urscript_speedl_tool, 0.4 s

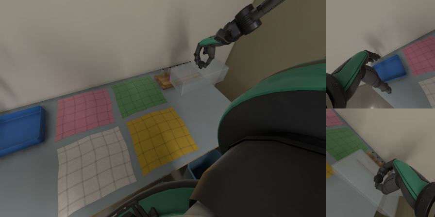R 189 332 531, 1 100 0, -63 1 78, 21, tips 15 27 124, 24 65 125, 6 62 125, -10 43 56, -22 42 51. L -497 212 204, 0 100 0, 58 0 -81, 96, tips 15 12 123, 21 -106 124, 4 -106 125, -13 -107 122, -28 -104 102. Base. Head -36 49. Camera 536, 3 78 62, 100 -4 0

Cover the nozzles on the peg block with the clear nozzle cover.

speedl(in_tool([-0.022, 0.130, -0.005, 0.00, 0.00, 0.00]), a=5) # right
rq_move(239) # right
set_thumb([0.000, 0.000, 0.000]) # right
set_index([0.000, 0.000, 0.000]) # right
set_middle([0.000, 0.000, 0.000]) # right
set_ring([0.000, 0.000, 0.000]) # right
set_little([0.000, 0.000, 0.000]) # right
speedl(in_tool([0.000, 0.000, 0.000, 0.00, 0.00, 0.00]), a=5) # left
rq_move(0) # left
set_thumb([0.000, 0.000, 0.000]) # left
set_index([0.000, 0.000, 0.000]) # left
set_middle([0.000, 0.000, 0.000]) # left
set_ring([0.000, 0.000, 0.000]) # left
set_little([0.000, 0.000, 0.000]) # left
set_base([0.000, 0.000, 0.000])
set_head([0.00, 0.00])
